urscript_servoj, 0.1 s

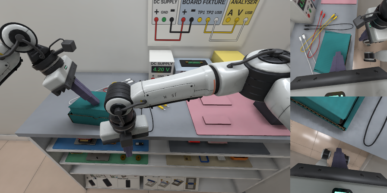R joints 93 6 -102 98 -88 78 82, 375 38 821, 0 0 -100, 16 -99 0, 0. L joints 66 40 -45 94 -94 98 -34, 514 156 948, 9 -43 -90, -98 -17 -2, 0. Torso joints 302. Base. Camera 153 -6 1279, 75 -5 -66, -7 -100 0
servoj([1.6270, 0.1118, -1.7758, 1.7062, -1.5430, 1.3657, 1.4224]) # right
rq_move(255) # right
servoj([1.1533, 0.6963, -0.7793, 1.6403, -1.6336, 1.7026, -0.5851]) # left
rq_move(255) # left
set_torso([0.302])
set_base([0.000, 0.000, 0.0000])

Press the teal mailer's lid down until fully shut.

servoj([1.6538, 0.1137, -1.7672, 1.7411, -1.5586, 1.3674, 1.4497]) # right
servoj([1.1449, 0.6915, -0.7923, 1.6324, -1.6325, 1.7117, -0.5878]) # left
set_base([0.000, 0.000, 0.0001])
